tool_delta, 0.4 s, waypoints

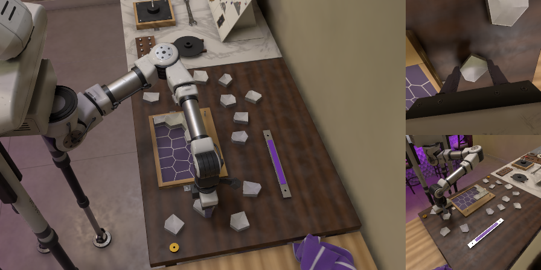R 12 1129 614, -1 100 0, 20 0 -98, 59. Base. Camera 1154, 0 78 62, 100 0 0

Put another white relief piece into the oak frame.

R500499486500500500490 B500500500
